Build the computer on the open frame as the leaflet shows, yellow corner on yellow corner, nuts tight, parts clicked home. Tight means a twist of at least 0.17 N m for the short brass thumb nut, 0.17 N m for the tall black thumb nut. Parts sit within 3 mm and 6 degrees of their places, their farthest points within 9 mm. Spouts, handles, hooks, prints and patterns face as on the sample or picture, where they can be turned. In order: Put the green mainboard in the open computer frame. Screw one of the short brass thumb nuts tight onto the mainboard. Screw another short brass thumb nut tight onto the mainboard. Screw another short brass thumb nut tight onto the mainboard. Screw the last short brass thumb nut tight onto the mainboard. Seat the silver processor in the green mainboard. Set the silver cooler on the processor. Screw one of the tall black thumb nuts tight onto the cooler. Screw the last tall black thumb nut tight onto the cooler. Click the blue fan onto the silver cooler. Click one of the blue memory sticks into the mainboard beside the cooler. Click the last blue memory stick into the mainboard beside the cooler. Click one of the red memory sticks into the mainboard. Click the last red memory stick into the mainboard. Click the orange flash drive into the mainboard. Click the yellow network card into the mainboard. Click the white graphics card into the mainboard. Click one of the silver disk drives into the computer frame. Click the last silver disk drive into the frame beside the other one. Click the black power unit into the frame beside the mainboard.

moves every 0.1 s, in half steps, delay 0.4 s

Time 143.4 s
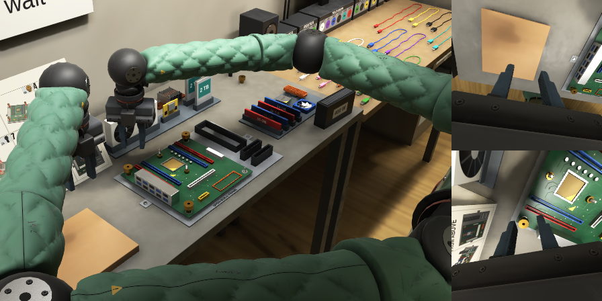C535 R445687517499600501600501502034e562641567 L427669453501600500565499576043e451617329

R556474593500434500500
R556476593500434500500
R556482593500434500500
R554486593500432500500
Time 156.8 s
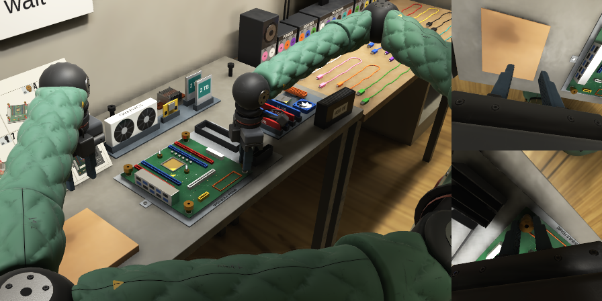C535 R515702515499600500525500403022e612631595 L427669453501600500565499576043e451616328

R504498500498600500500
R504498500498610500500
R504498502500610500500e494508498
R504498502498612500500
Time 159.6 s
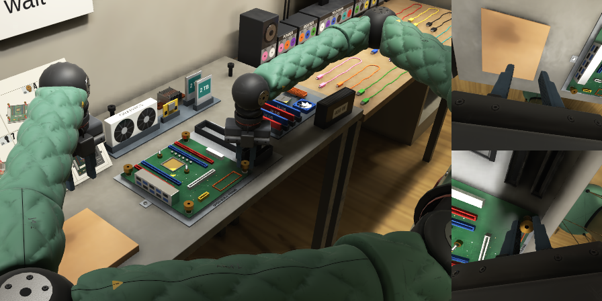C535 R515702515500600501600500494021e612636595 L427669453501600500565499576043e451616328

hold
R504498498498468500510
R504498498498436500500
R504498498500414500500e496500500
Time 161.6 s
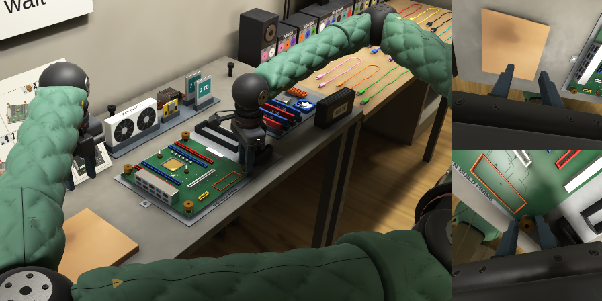C535 R515702515500600500455500589031e612634595 L427669453501600500565499576043e451615328

R504498500502392500500
R504498500500396500500
R502498500500394500500e492500498
R502498500500394500500
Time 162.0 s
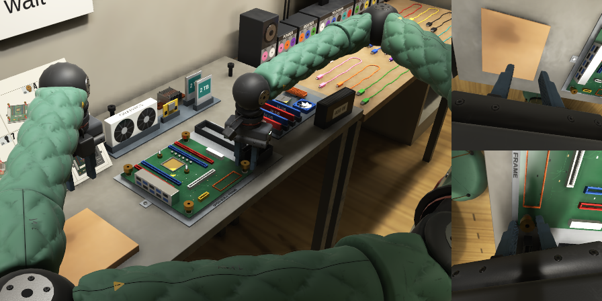C535 R515702515500600500404500529031e613633595 L427669453501600500565499576043e451616328

R502498500500394500500
R504500500500394500500
R502496500500392502500e492498496
R502496500500392500500
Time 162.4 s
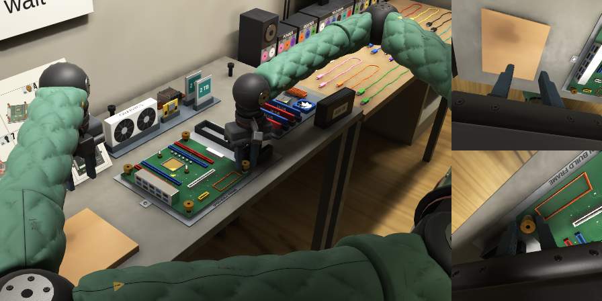C535 R515702515500600500413500450031e612632595 L427669453501600500565500576043e451616328

R504496500502394500500
R502496500502404502500
R502498500500418500469e492504498
R504498500500464500500
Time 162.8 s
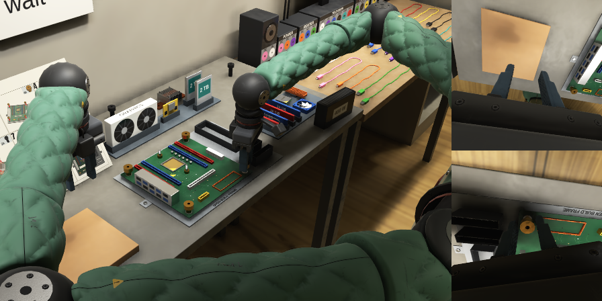C535 R515702515500600500466500406031e612632595 L427669453501600500565499576043e451616328

R504498500500524500500
R504498498500570500500e492506498
R504498500500594500500
R504498500500604500500e496506500
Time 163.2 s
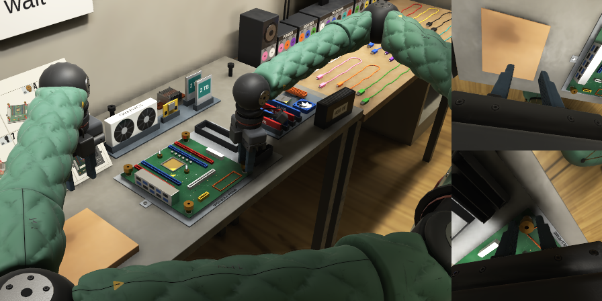C535 R515702515500600500546500411031e612631595 L427669453501600500565500576043e451616328

R504498500500606500500
R504500500498610500500
R504500500498608500500e494506498
R504500502500606500500
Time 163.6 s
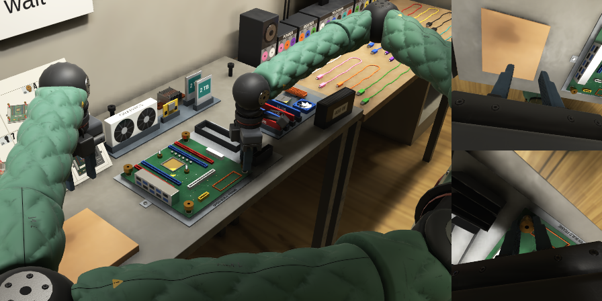C535 R515702515500600500507500400022e612631595 L427669453501600500565499576043e451615328

R504500502500608500500
R504500502500608500500
R504500502500608500500e498508502
R506500502498606500500
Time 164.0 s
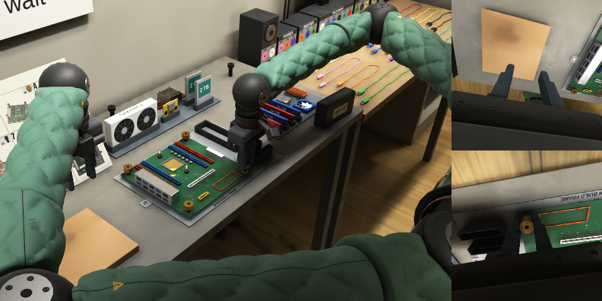C535 R515702515500600500433500426022e612632595 L427669453500600500565500576043e451616328

R506500502500608500500e496504500
R506500502500606500500
R506500502500608500500
R508500502500608500500e496508498
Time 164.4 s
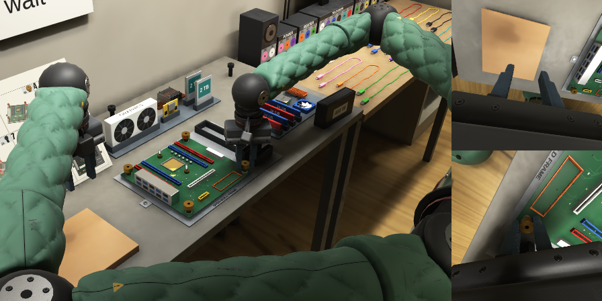C535 R515702515500600500400500497022e612633595 L427669453501600500565499576043e451616328

R508500502500608500500
R508500502500606498500
R508500500500606498500
R506500500500606498500e492506498
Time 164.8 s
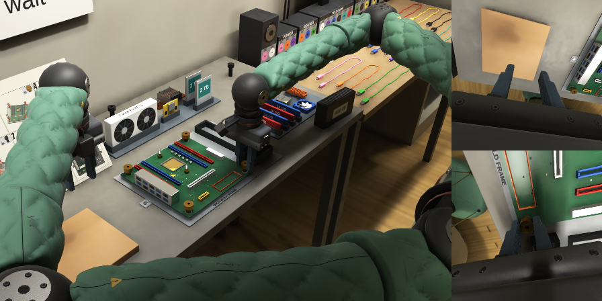C535 R515702515499600500429500570022e612634595 L427669453501600500565499576043e451615328

R506500500500608498500
R506500500500608500500
R506500500498606500500e496512500
R506500500498608500500
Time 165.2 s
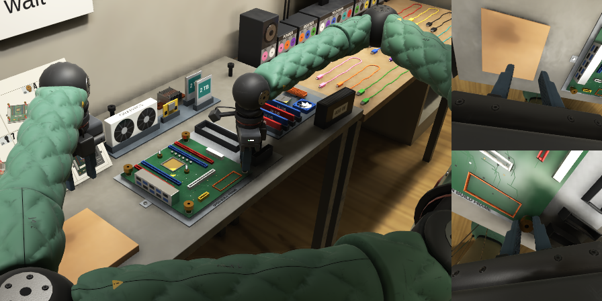C535 R515702515499600500502500600021e613635595 L427669453500600500565500576043e451616328

R506500500498608500500e494508498
R506500500498606500500
R506500500498606500500
R506500500498602500500e498514500
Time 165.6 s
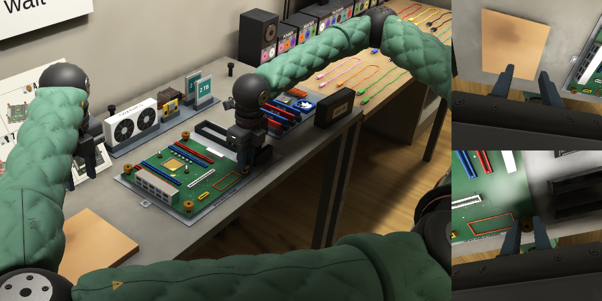C535 R515702515499600501573500568021e612635595 L427669453501600500565499576043e451616328

R506500500498588500500
R506500500498570500500
R506500500498538500500
hold
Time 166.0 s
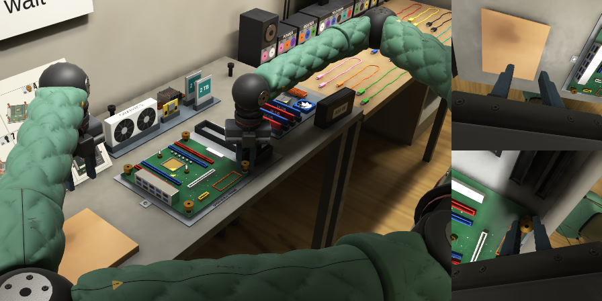C535 R515702515500600501600500494021e612636595 L427669453501600500565499576043e451616328

hold
R502498500500500500500
hold
hold
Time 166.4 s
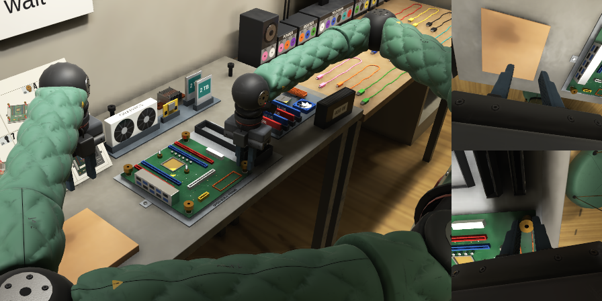C535 R515702515500600500585500447021e612637595 L427669453501600500565499576043e451616328

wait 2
R504498500500470500510
R506500500500438500500
R506500500500414500500
R506498500500400500500e494496498
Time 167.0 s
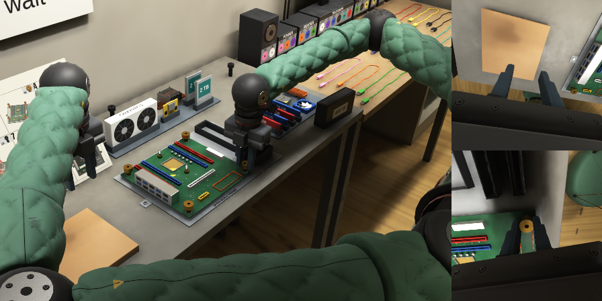C535 R515702515500600500584500446021e612637595 L427669453501600500565499576043e451616328

R504496500500396500500
R502496500500394500500
R502498500500394500500e492498498
R502498500500394502500
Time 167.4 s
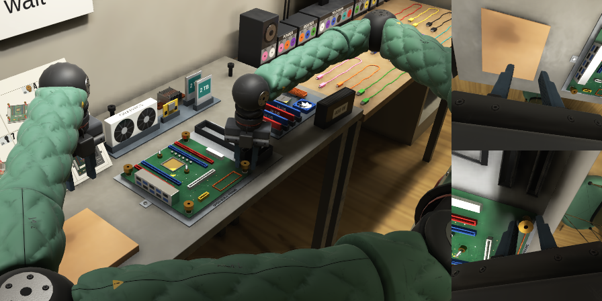C535 R515702515500600500600500493031e613638595 L427669453501600500565499576043e451616328

R502498500500396502500
R504498500500396500500
R502498500500392500500e490500498
R502498500500394500500
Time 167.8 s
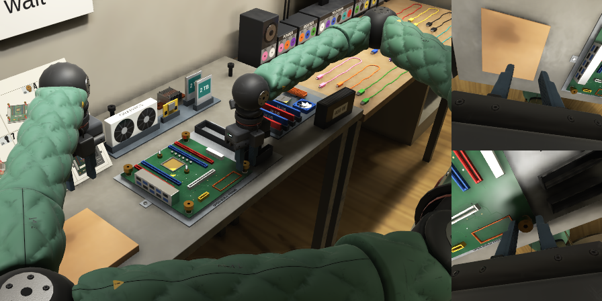C535 R515702515500600500574500567031e612636595 L427669453501600500565499576043e451616328

R502496500500392502500e494498498
R504498500500394502500
R504498502502396500500
R504498502502394500500e492498498 Le496506514
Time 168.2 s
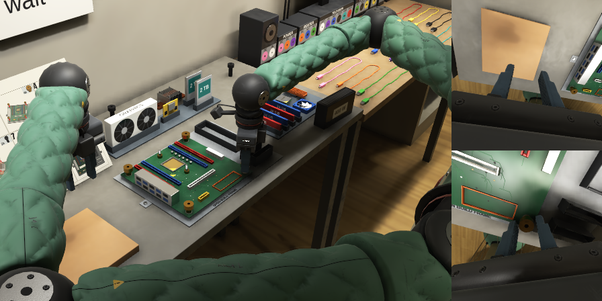C535 R515702515500600500503500600031e612635595 L427669453501600500565500576043e451616328

R502496500500394500500
R502496500500396500500
R502498500500394500500e496500500
R502498500500394500500
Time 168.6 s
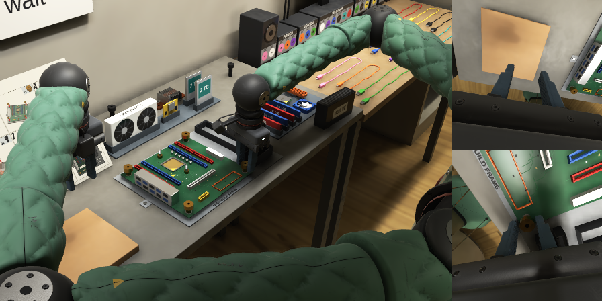C535 R516702515500600500429500571031e612635595 L427669453501600500565500576043e451615328

R502496500500392500500
R504498500500394500500e494504498
R504498500500396500500
R502498500500396500500e492500498
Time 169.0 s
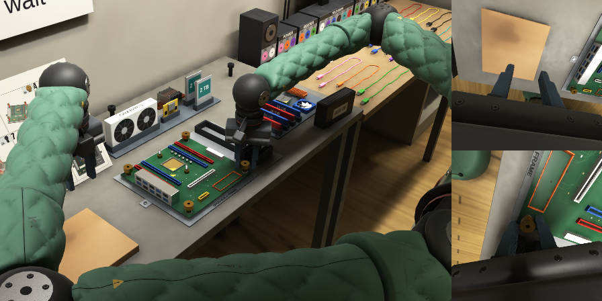C535 R515702515500600500400500499031e612633595 L427669453501600500565499576043e451615328

R502496500500394500500
R502498500500394500500
R504500500500394500500e490502496
R502498500502396502500
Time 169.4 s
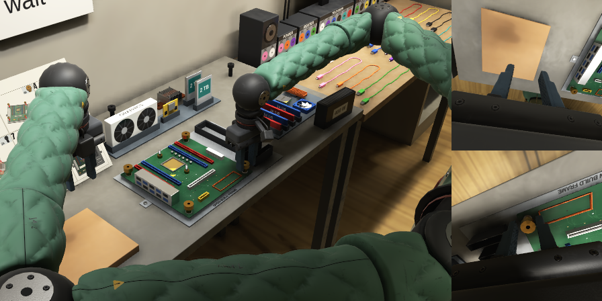C535 R515702515500600500432500427031e612633595 L427669453501600500565499576043e451616328

R502496498500404502500
R502496500500418500469
R504496500500466500500
R504498500500524500500e490500496
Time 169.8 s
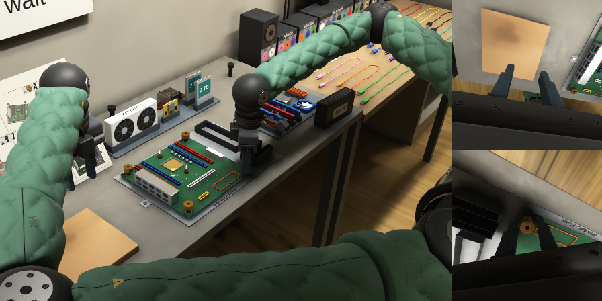C535 R515702515500600500505500400031e612632595 L427669453501600500565499576043e451615328

R504498498500568500500
R504498500500594500500
R504498500500604500500e496508500
R504498500500606500500
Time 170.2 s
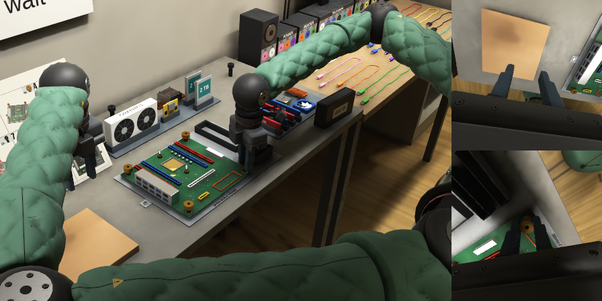C535 R515702515500600500545500411021e612632595 L427669453501600500565499576043e451615328

R504498500500606500500
R504498500498606500500e494506498
R504498502498608500500
R504498502500606500500
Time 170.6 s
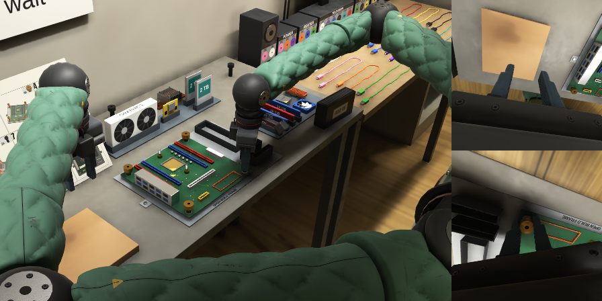C535 R515702515500600500476500403021e612632595 L427669453501600500565499576043e451615328

R504498502500608500500e494510498
R504498502500608500500
R506498502500606502500
R506498502500606502500e498510500
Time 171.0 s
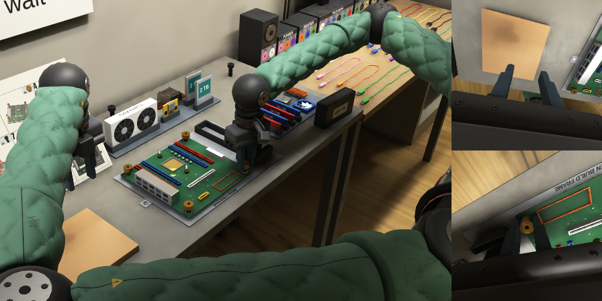C535 R515702515500600500414500450021e612632595 L427669453501600500565499576043e451615328

R506498502498606500500
R506498502500606500500e496506500
R508498502500606500500
R508498502500608500500
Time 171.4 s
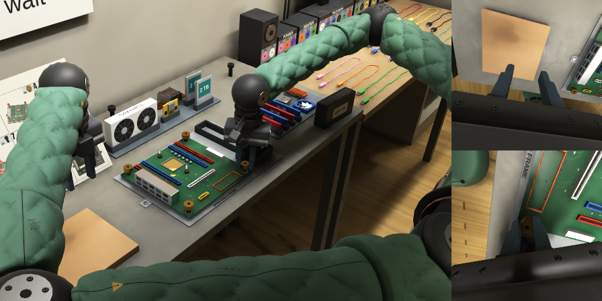C535 R515702515500600500404500528021e612634595 L427669453501600500565499576043e451616328

R508498502500608500500e494510498
R508498502500608500500e498506500
R508498500500608500500e496506500
R508498500498604500500e494508498
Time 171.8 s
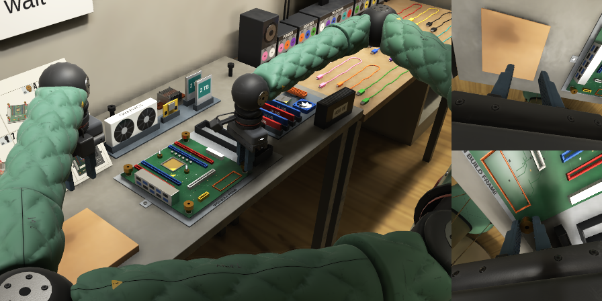C535 R515702515499600500454500589021e612634595 L427669453501600500565499576043e451615328

R508498500498608498500
R508498500498606498500
R508498498498604500500
R508500498498608500500e494508498
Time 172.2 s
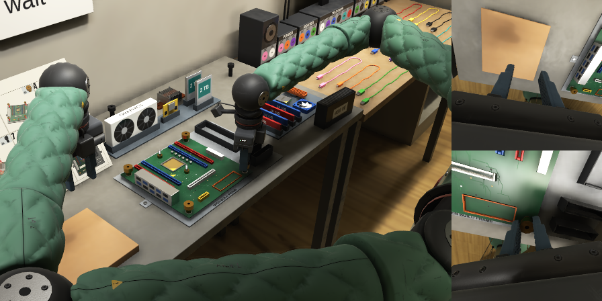C535 R515702515499600500532500595021e612635595 L427669453501600500565500576043e451615328

R508500498498608500500
R506500498498606500500
R506500498498602500500
R506498498498588502500e496510498
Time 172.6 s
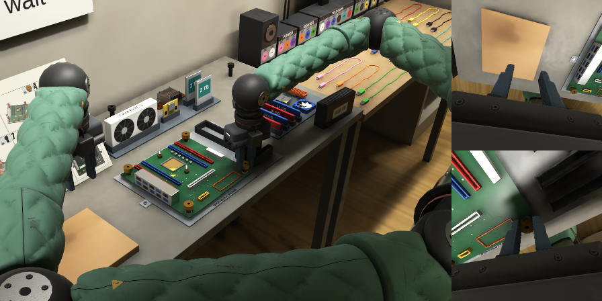C535 R515702515499600501591500542021e612637595 L427669453501600500565499576043e451615328

R506498498498566502500
R506498498498536502500
hold
hold
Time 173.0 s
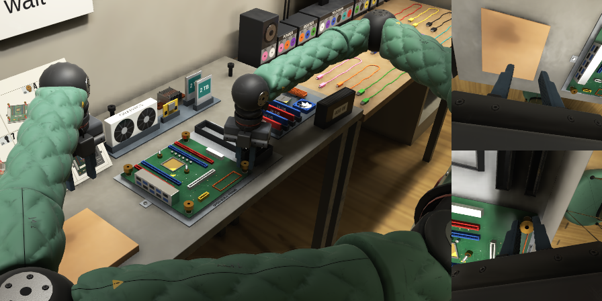C535 R515702515500600501594500466021e612638595 L427669453501600500565499576043e451615328

R504498500500500500500
hold
hold
hold
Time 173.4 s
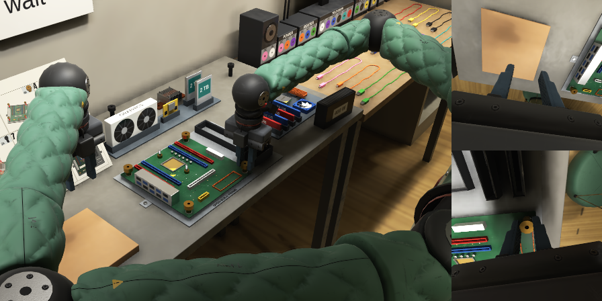C535 R515702515500600501584501445021e613638595 L427669453501600500565500576043e451615328

hold
R502498500
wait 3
R504498500498470500510
R504498498498436500500
R504498498500416500500
R504498498500400500500e496498500
R504498500500394500500
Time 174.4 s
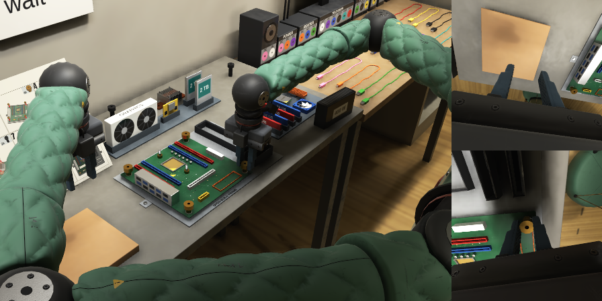C535 R515702515500600501585501448021e612638595 L427669453501600500565499576043e451615328

R504498500500396500500
R502498500500396500500e492496498
R502496500500396500500
R502496500500392502500
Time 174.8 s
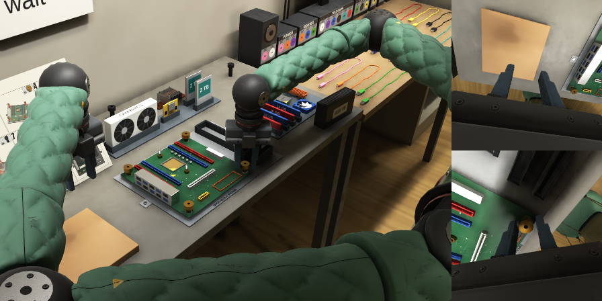C535 R515702515500600500599500513031e613638595 L427669453501600500565499576043e451615328

R502498500500394502500e494500498
R504498500500392500500
R504498500502396500500
R502498500500392500500
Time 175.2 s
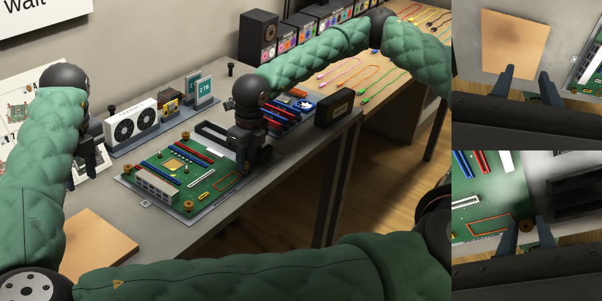C535 R515703515500600500560500580031e612636595 L427669453501600500565499576043e451616328

R502498500500392500500e494500500
R502498500500394502500
R502496500500396502500e496498498
R504496500500392500500
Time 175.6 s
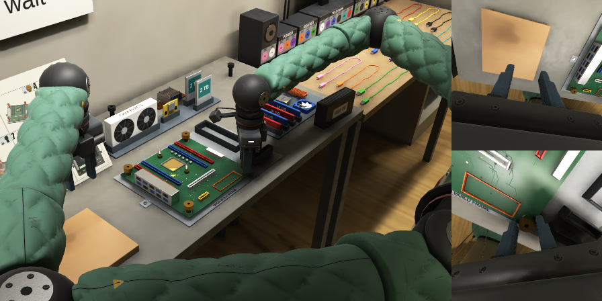C535 R515703515500600500484500599031e612635595 L427669453501600500565499576043e451615328

R504496500502396500500
R502498500502394500500e492500498
R502498500500394500500
R502496500500394500500e494498498
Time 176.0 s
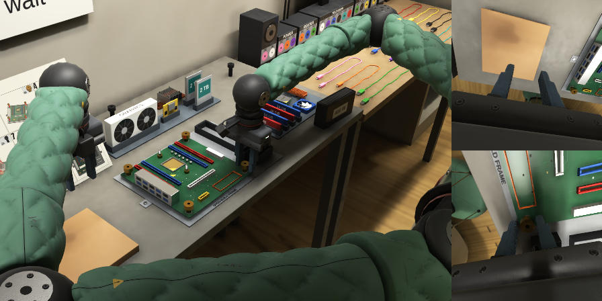C535 R515703515499600500417500556031e613634595 L427669453501600500565500576043e451615328

R502498500500394500500
R504498500500394500500
R504498500500396500500e496500500
R502498500502394500500
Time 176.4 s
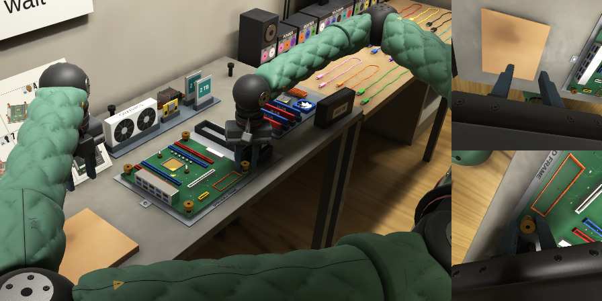C535 R515703515499600500402499478031e612634595 L427669453501600500565499576043e451616328

R502498500502394500500
R504500500500394500500
R502496500500394500500e494500498
R502496500500404500500
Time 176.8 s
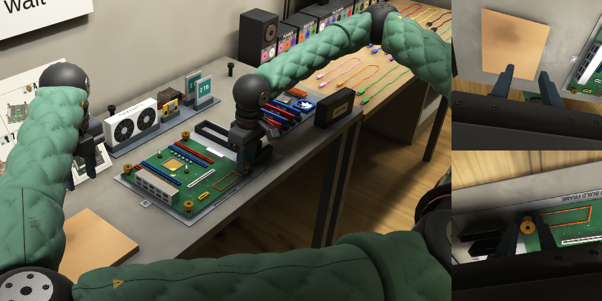C535 R515702515500600500448500415031e613633595 L427669453501600500565499576043e451615328

R502496500500420500469
R502496500500466500500
R504498500500526500500e490500496
R504498500500570500500
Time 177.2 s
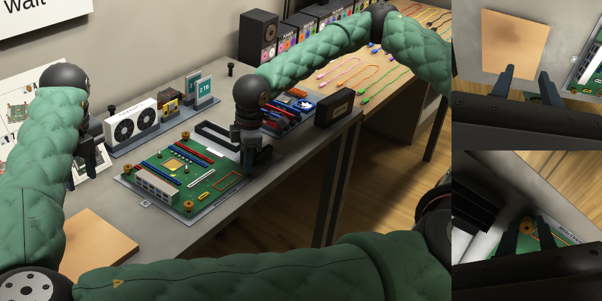C535 R515703515500600500517500401031e612632595 L427669453501600500565499576043e451615328

R504498500500594500500
R504498500500602500500
R504498500500606500500e492504498
R504498500500608500500
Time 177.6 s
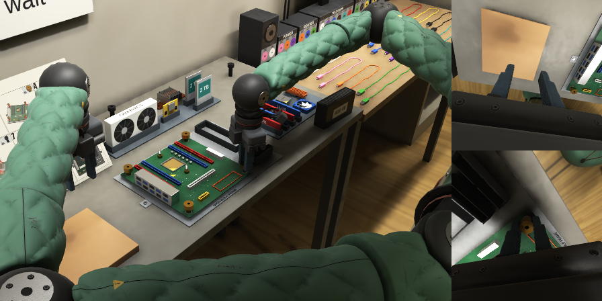C535 R515703515500600500533500406021e612631595 L427669453501600500565500576043e451616328

R504498500500606500500
R504498502500606500500e494512498
R504498502500604500500
R504498502500606500500e496506500
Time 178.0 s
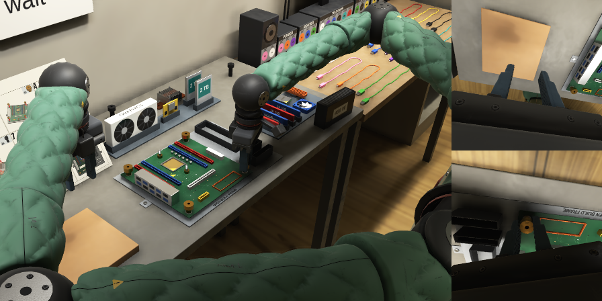C535 R515703515500600500457500410021e612632595 L427669453501600500565499576043e451615328

R504498502500604502500
R506498502500606502500
R506498502498608500500e500510500
R506498502498604500500
